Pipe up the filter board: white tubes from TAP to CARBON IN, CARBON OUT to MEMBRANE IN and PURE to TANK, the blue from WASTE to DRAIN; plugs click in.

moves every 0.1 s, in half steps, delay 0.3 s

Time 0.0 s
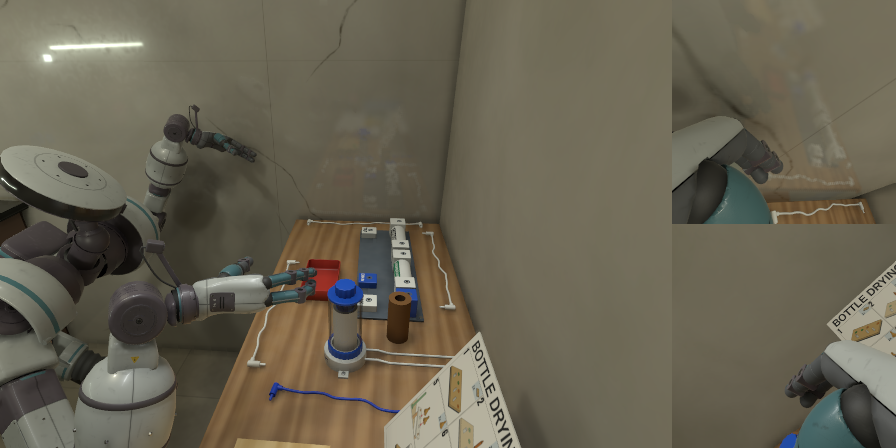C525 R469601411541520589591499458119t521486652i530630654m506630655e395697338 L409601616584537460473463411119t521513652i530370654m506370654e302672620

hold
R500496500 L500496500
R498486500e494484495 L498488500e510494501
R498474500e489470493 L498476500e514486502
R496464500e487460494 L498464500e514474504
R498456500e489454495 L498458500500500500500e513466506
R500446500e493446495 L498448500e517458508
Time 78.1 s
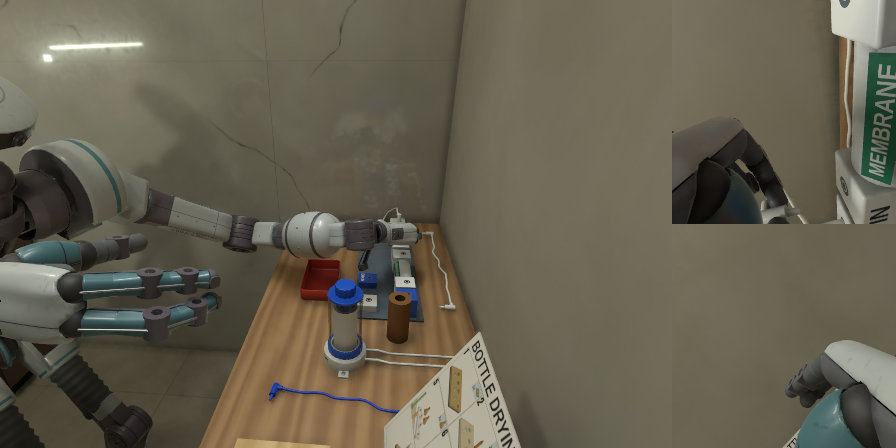C525 R452551337564520574576499435119t521486652i530630654m506630655e352644288 L552647533517536592401510514000t522456632i528429635m509444579e419648540

Lt503491497i502510495
Lm500501500
L500506500498500498500
L502512500
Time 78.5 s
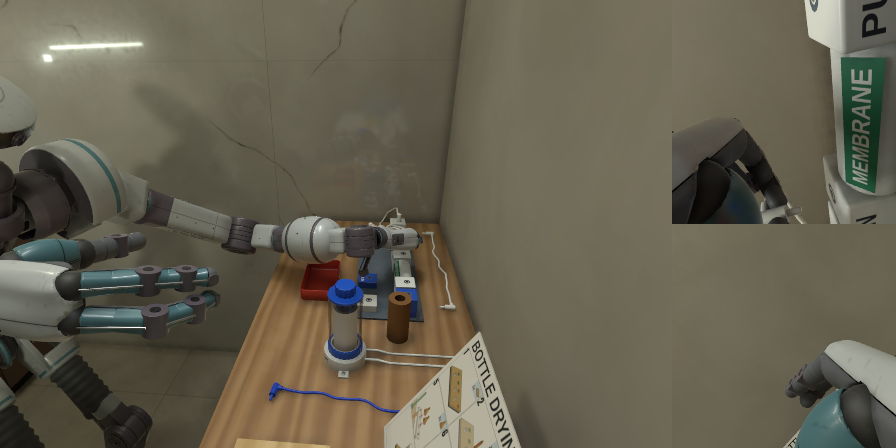C525 R452551337564520574576499435119t521486652i530630654m506630655e352644288 L553649533518535592402511515000t522457632i527429636m509443578e418649540

L504518500496500496500
L506520499497500494500
L506520499497500494500
L504518498496500496500
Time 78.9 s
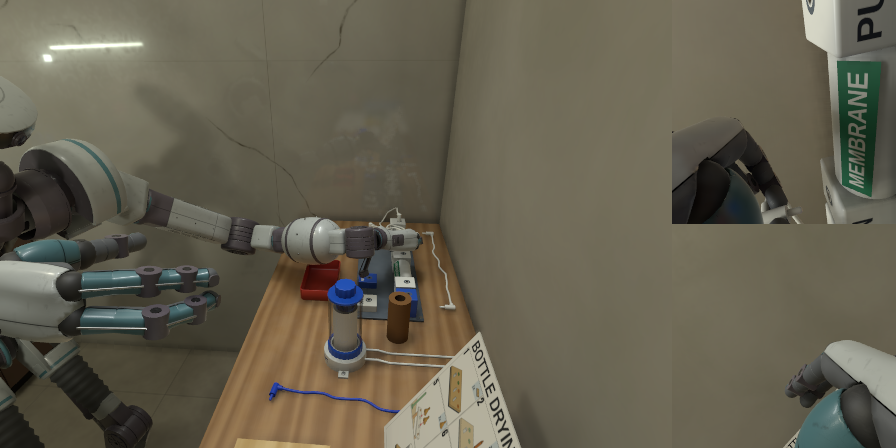C525 R452551337564520574576499435119t521486652i530630654m506630655e352644288 L553650533519535592402512515000t522457633i527429636m509444578e418650540

L502514500498500496500
L500514500
L500514500
L500514500
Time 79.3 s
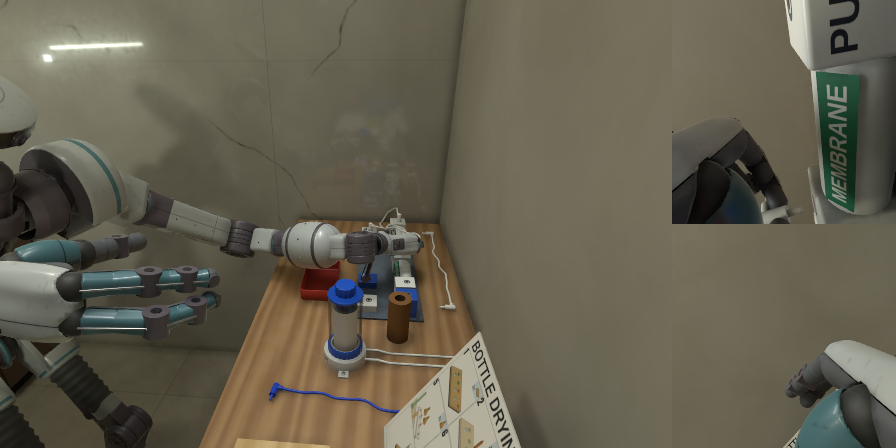C525 R452551337564520574576499435119t521486652i530630654m506630655e352644288 L554654533520537591402516515000t522457633i527429636m509444578e417652539

L500510500
L500508498
L500506498
L500506496t503488495i502512494m500500501
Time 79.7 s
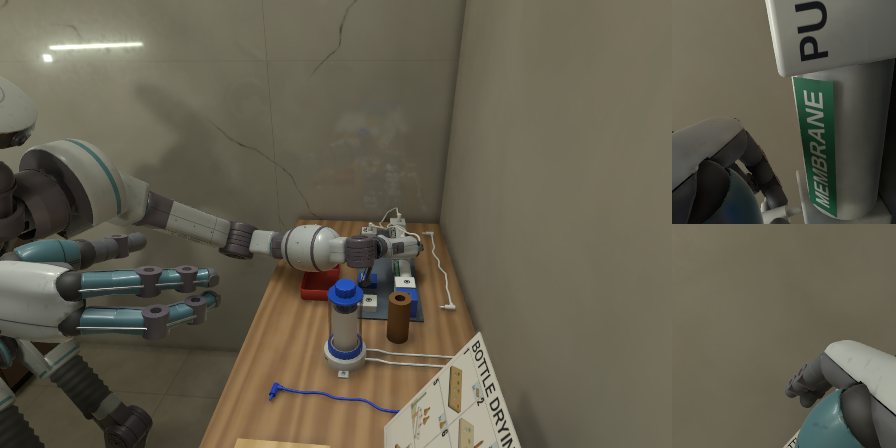C525 R452551337564520574576499435119t521486652i530630654m506630655e352644288 L554657533520537591403517515000t522457633i527429636m509444578e416653538

L499506494t504486494i503514492
L499506492t504484493i503516491
L499506492t505483491i504518489
L499506492t505481490i504520488
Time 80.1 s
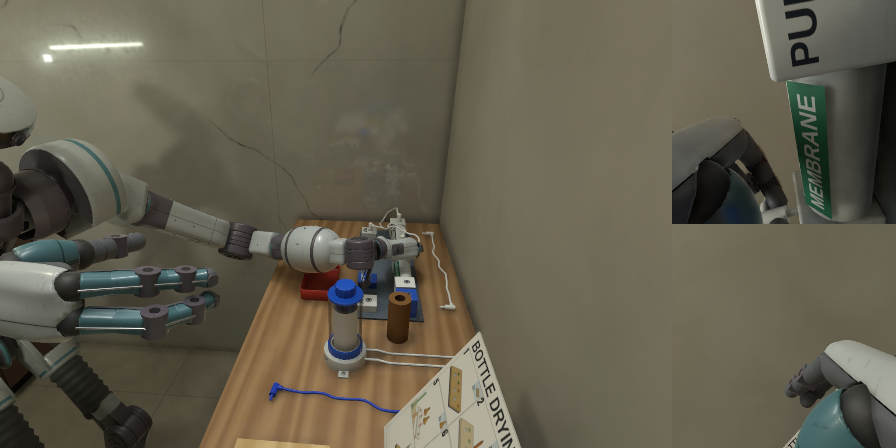C525 R452551337564520574576499435119t521486652i530630654m506630655e352644288 L554658532520537591403517515000t522457633i527429636m509444578e416653538

L499508492t505480490
L501508494
L500508496i504521487
hold
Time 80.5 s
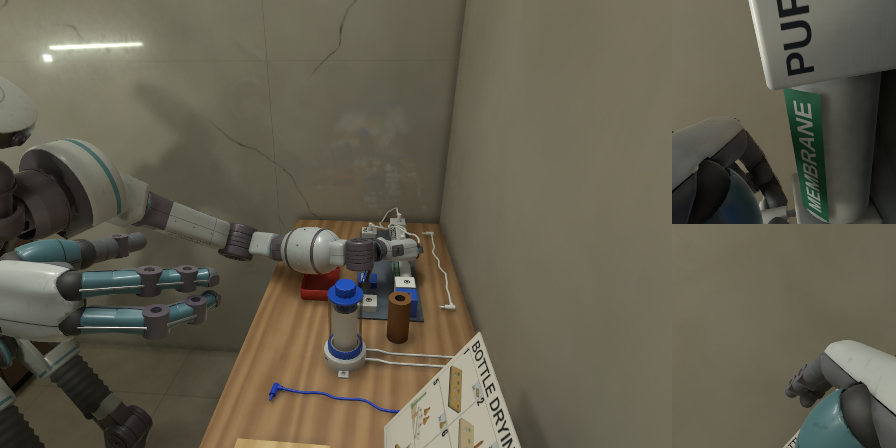C525 R452551337564520574576499435119t521486652i530630654m506630655e352644288 L554658532520537591403517514000t522456633i527429636m509444579e416654537

hold
hold
L500510496
L500514496
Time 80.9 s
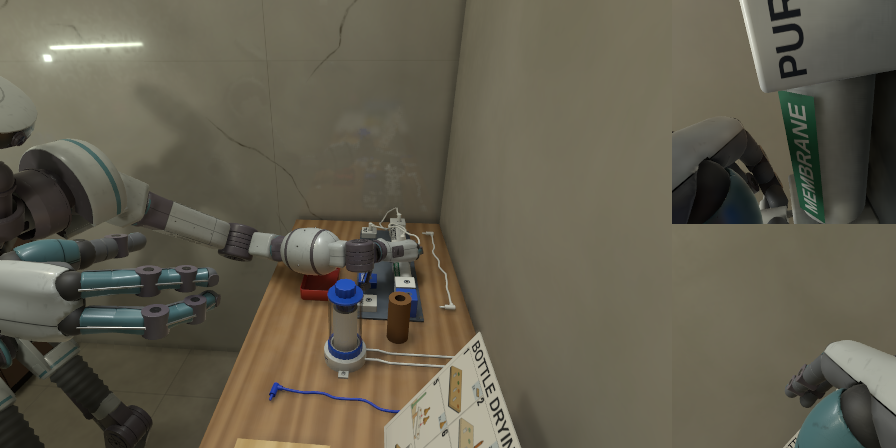C525 R452551337564520574576499435119t521486652i530630654m506630655e352644288 L554659532520536591403518515000t521456633i528429636m509444579e416654537

L498514496
L499516494
hold
L500512496t505485493i502516491
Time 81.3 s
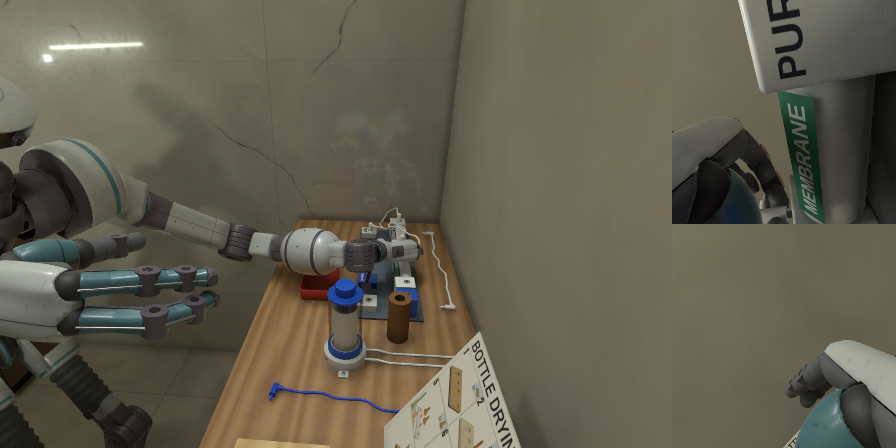C525 R452551337564520574576499435119t521486652i530630654m506630655e352644288 L554659532520536591403518515000t521456633i528429636m509444579e416654537

L500506498t502495498i500506497
L500502498t501500500i499500500
L499498488t500501500i498499500
L497490477500498502500t501501500
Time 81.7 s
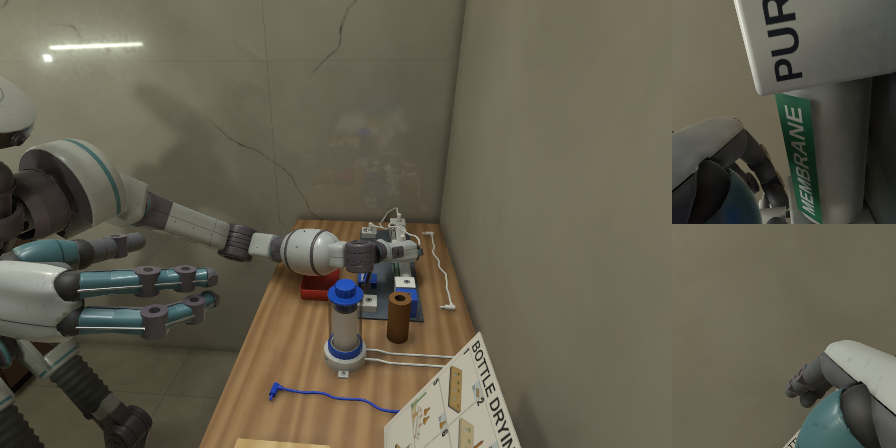C525 R452551337564520574576499435119t521486652i530630654m506630655e352644288 L554659531520536591403518514000t520455633i529429636m509444579e416654537

L494470479501498508500i500499499
L491452491502500516500t500503500i500497500
L487450505502500516500t501506500i499493500m500501506
L485468512501500512500t502506500i498493499m500502509e504478519
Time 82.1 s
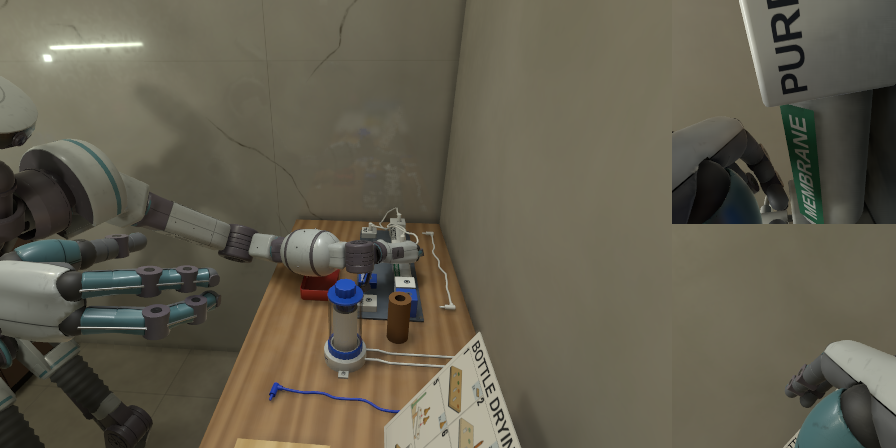C525 R452551337564520574576499435119t521486652i530630654m506630655e352644288 L554659529520537591403517514001t520457633i528428637m509444579e417654536

L486490517501500506500t503503500m500502509
L490506515t502501500m500500507
L495518507m500499505
L498518504m500499504
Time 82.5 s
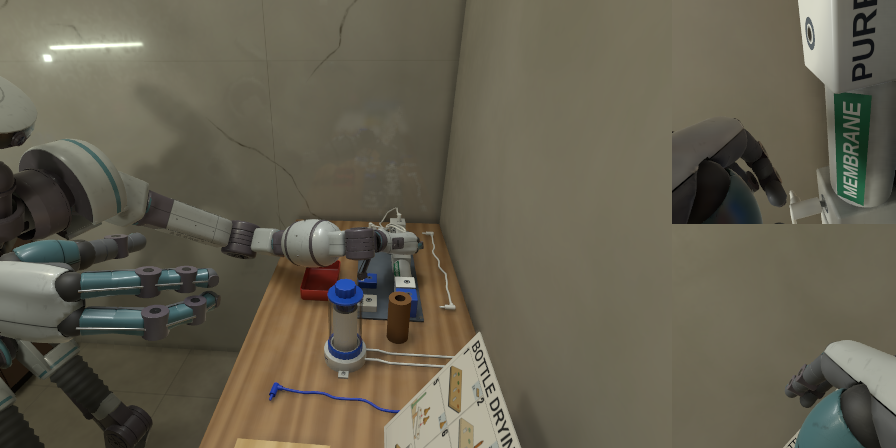C525 R452551337564520574576499435119t521486652i530630654m506630655e352644288 L551650529516537591401507515008t522462633i527422636m509446584e419651537

L500520502i500501500
L500526502t501500500
L500532502
L502532502
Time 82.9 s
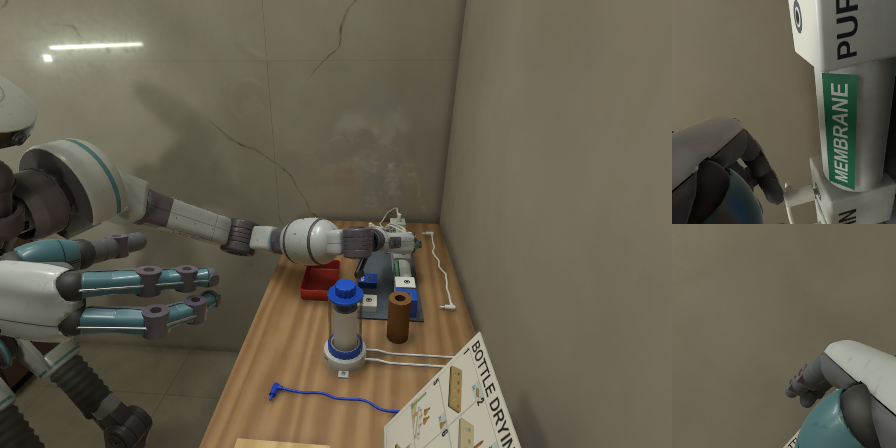C525 R452551337564520574576499435119t521486652i530630654m506630655e352644288 L550652531516537592401506515010t523463633i526419635m509446592e417650539

L502532500
Li500503500
hold
hold
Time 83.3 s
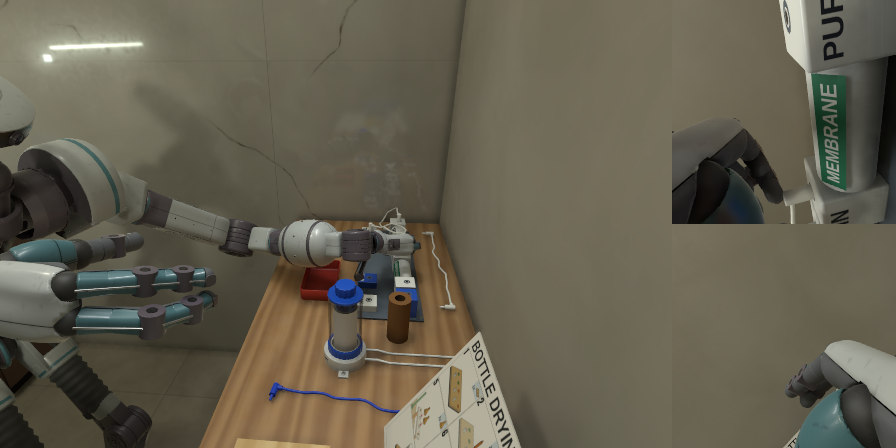C525 R451551337564520574576499435119t521486652i530630654m506630655e352644288 L549653531516537592401508515011t524463633i526419635m509446593e416651539

L500484498500500504500t500502500i500502500
L495438493498502502500
L479408471487512505500i500500499e505472525
L456412445475524511500i500498500
L441426431468530514500
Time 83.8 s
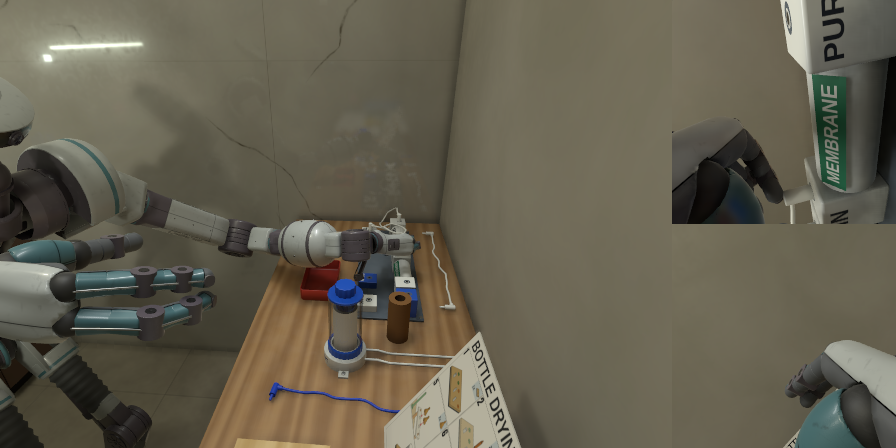C525 R451551337564520574576499435119t521486652i530630654m506630655e352645288 L549653531516537591401508515010t524463633i526419636m509446593e416651539

L440440427466532514500
L444456425466534516500
L444466425465534520500
L444474425465534522500
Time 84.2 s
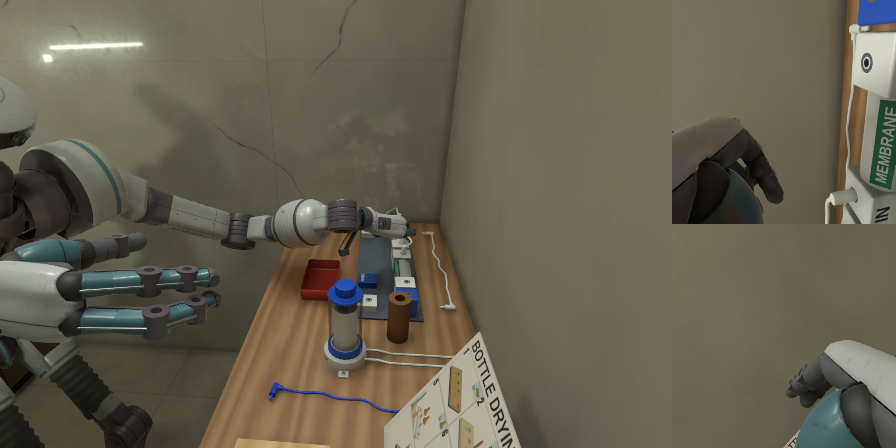C525 R452551337564520574576499435119t521486652i530630654m506630655e352644288 L542636521527551582404505528012t524465633i526419635m509446593e416647545

L444484425465534522500
L446500425467534524500
L448512426471534527500
L450520426471534527500
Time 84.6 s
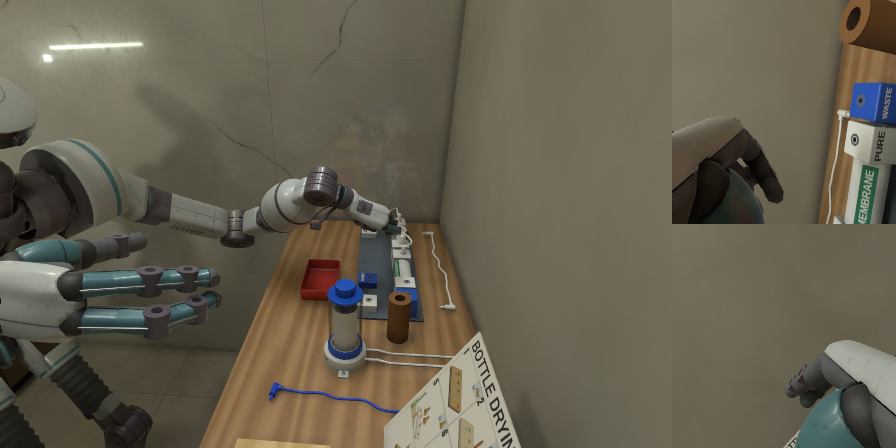C525 R452551337564520574576499435119t521486652i530630654m506630655e352644288 L530629504536572559413503550012t524465633i526418635m509446593e414646547

L450522428473532527500
L457522437475528525500
L467516450480522520500
L481512472488514513500
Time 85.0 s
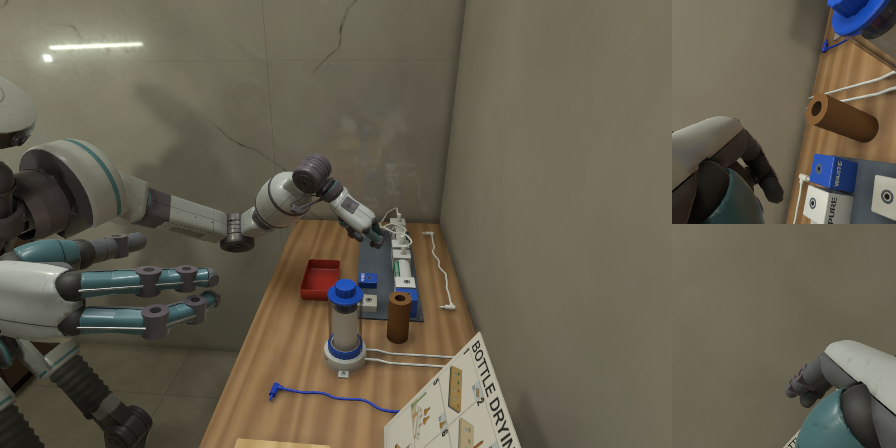C525 R452551337564520574576499435119t521486652i530630654m506630655e352644288 L519630487534588533428502570012t524465633i526418635m509446593e414649544

hold
hold
hold
R500500500 L500498500
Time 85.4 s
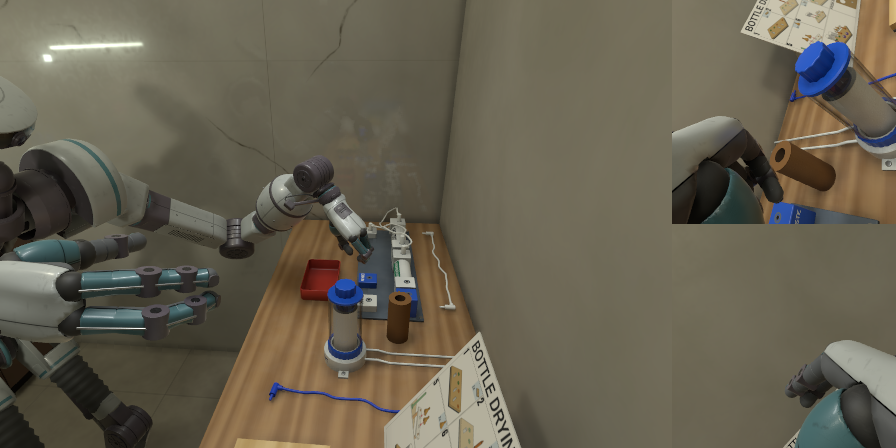C525 R452551337564520574576499435119t521486652i530630654m506630655e352644288 L511634476526595516440502580012t524465633i526418635m509446593e414653541

R500490500e500492500 L500490498e499484510
R498476502e498476500 L502476498e497460524
R496458502e494460499 L502458502498500498500e494436532
R496448502498500498500e494450499 L500448502e492426531
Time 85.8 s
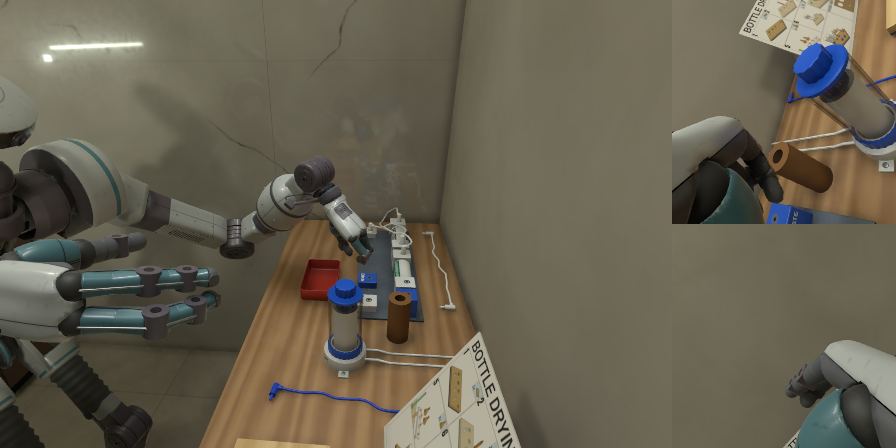C525 R452551337564520574576499435119t521486652i530630654m506630655e352644288 L511634476525596516441502580012t524465633i526418635m509446593e414652541

R496438502e498442500 L498438500e497420528
R498442502e498444502 L498442498e498426522
R498450500e494448503 L500448500e494434515
R500456500500500500500e489454507 L500456500500500498500e490440513
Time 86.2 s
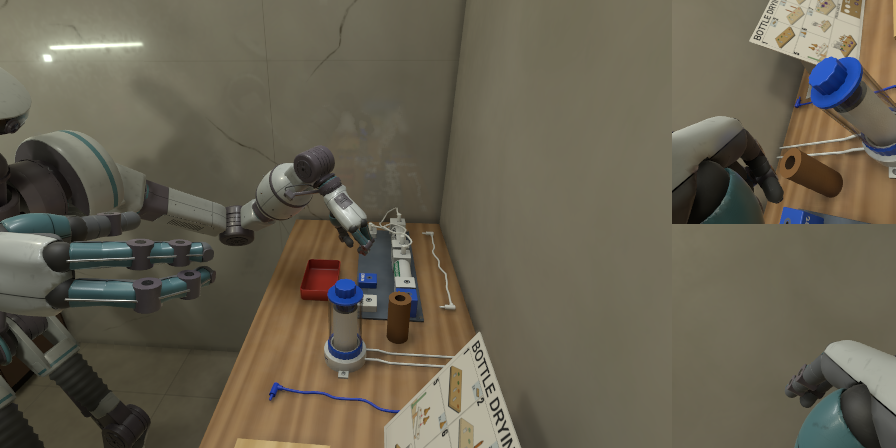C525 R451542337564520574576498435119t521486652i530630654m506630655e352637288 L511626476526595515440503580012t524465633i526418635m509446593e414640546

R498456500e487454507 L500454500e488440513
R498454502e485454508 L500456500e491440511
R498456502e485452508 L500454500498500500500e491438509
R500458502e483454510 L500458500e489440509
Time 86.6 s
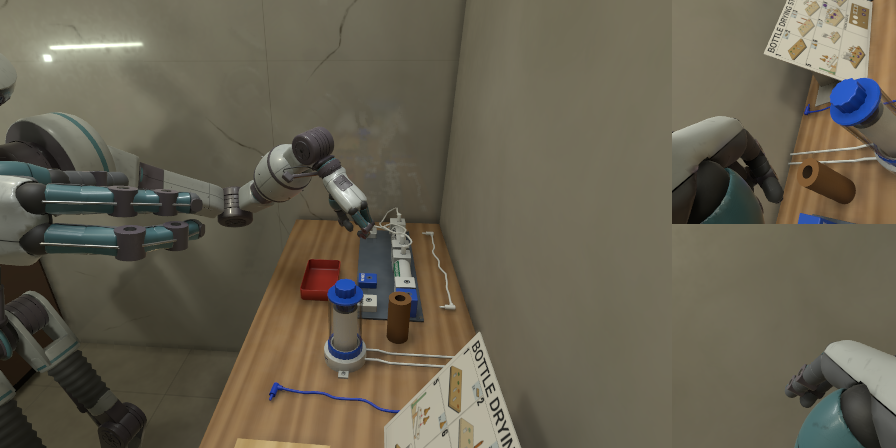C525 R451531337564520574576497435119t521486652i530630654m506630655e351625289 L511614476526595515440504580012t524465633i526418635m509446593e413626550

R500462500e481456512 L500460502e487440509
R502464498e478458514 L500464502e487440507
R504470498e476460517 L500470500500500502500e485442506
R506486497e469468521 L498486498502500502500e481448504
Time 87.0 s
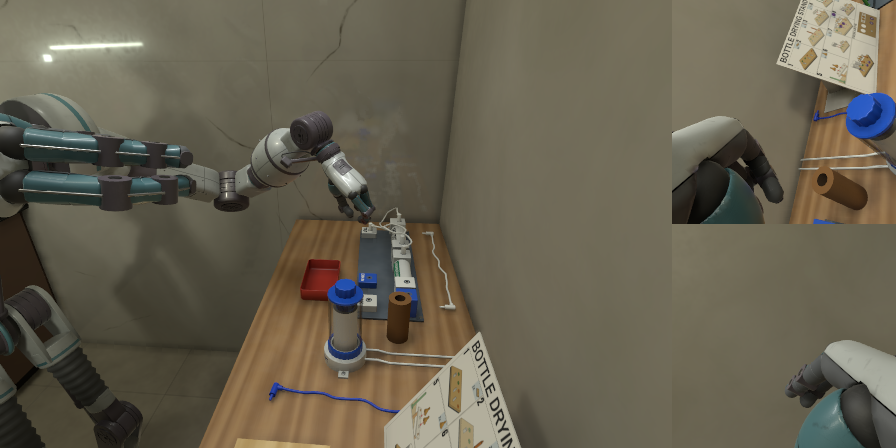C525 R450521338564520574576497435119t521486652i530630654m506630655e348615290 L511604476527595515440505580012t524465633i526418635m509446593e411612552

R509506495502500504500e476488517 L500506500502500502500e485466506
R508514497 L500514500502500502500e493488505
Le500502502
hold
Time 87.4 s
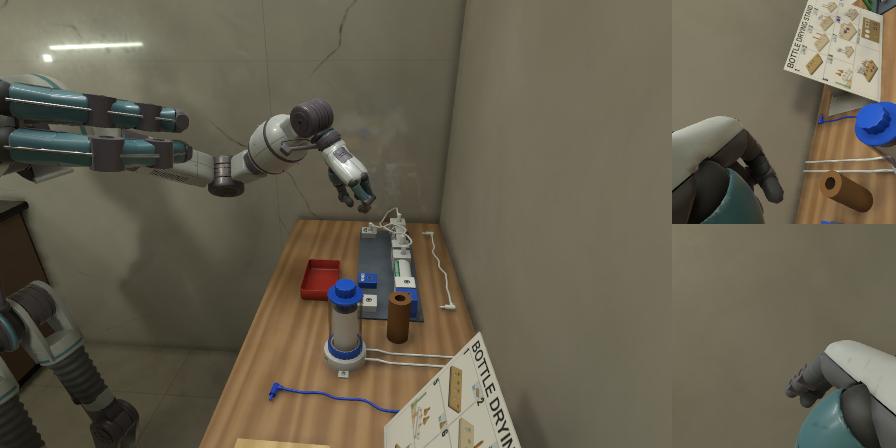C525 R451515337564520574576497435119t521486652i530630654m506630655e343606294 L511598476526595515440504580012t524465633i526418635m509446593e408600553

hold
L498496500
B500502500
B501504500
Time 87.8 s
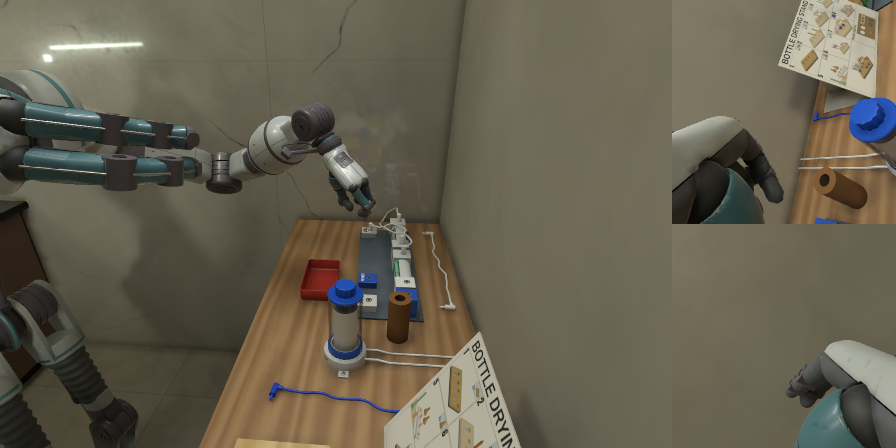C525 R453517337564520574576499435119t521486652i530630654m506630655e342607295 L511600476525596516440502580012t524465633i526418635m509446593e407599554

B503508500
B504513500
B505517500
B505521500
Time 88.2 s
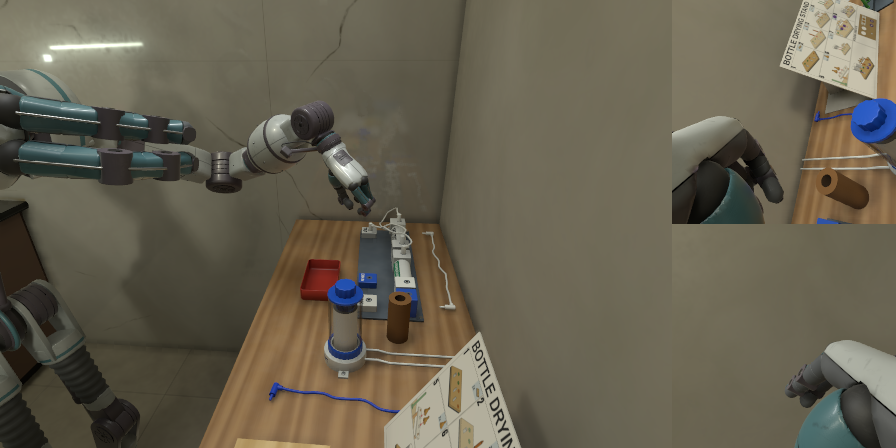C525 R452517337564520574576499435119t521486652i530630654m506630655e342607296 L511600477525596516440502580012t524465633i526418635m509446593e408599554

B506524500
B507527500
B509530500
B509533500
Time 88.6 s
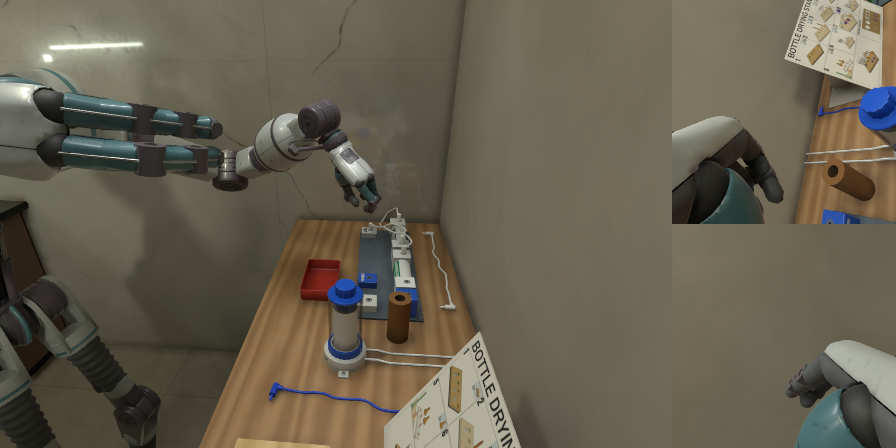C525 R457517343564520574576499435119t521486652i530630654m506630655e346607301 L516600482525596516440502580012t524465633i526418635m509446593e412599560

B510535500
B510537500
B510538500
B510539500
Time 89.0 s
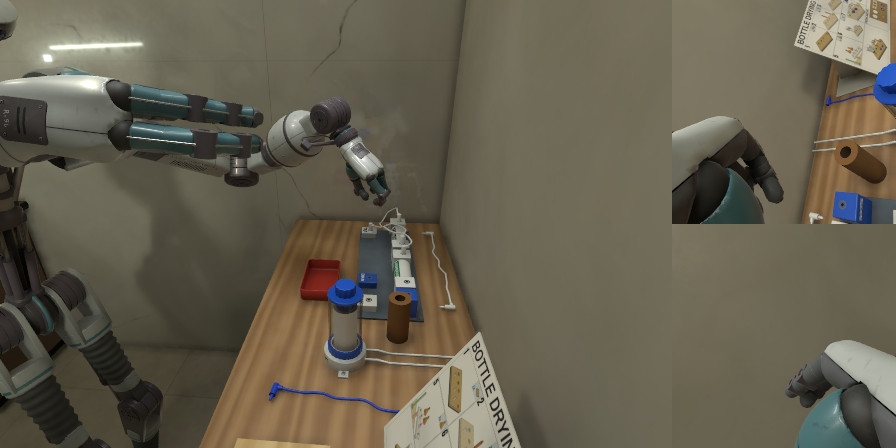C525 R464516353564520574576499435119t521486652i530630654m506630655e354607312 L523600492525595516440502580012t524465633i526418635m509446593e420599570

B511540500
B511540500
B511539500
B510537500
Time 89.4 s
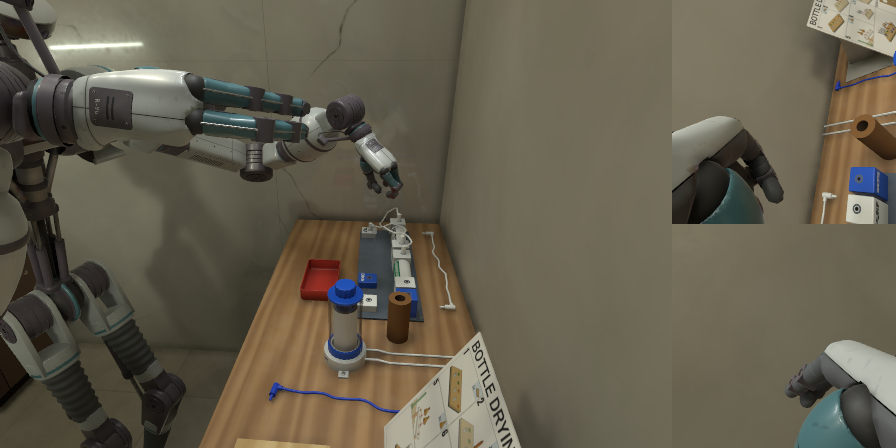C525 R474516367564520574576499435119t521486652i530630654m506630655e364607325 L533600506525596516440502580012t524465633i526418635m509446593e430599583

B510536500
B509534500
B509532500
B508529500
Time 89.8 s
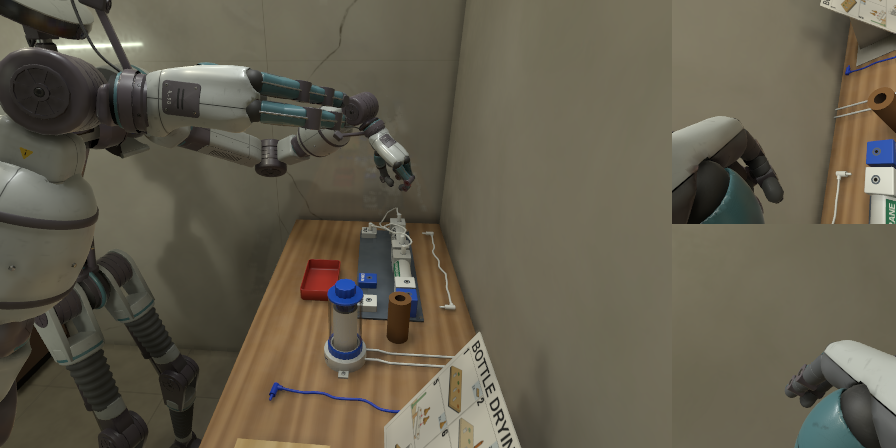C525 R485517381564520574576499435119t521486652i530630654m506630655e375607339 L544600520525596516440502580012t524465633i526418635m509446593e440599597

B507526500
B506523500
B505519500
B504515500
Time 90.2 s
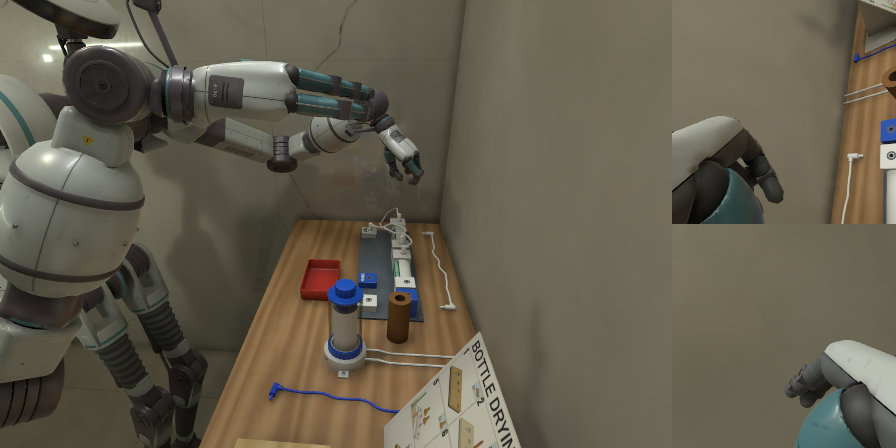C525 R493516392564520574576499435119t521486652i530630654m506630655e383607350 L552600531525596516440502580012t524465633i526418635m509446593e449599609

B503511500
B502507500
hold
hold
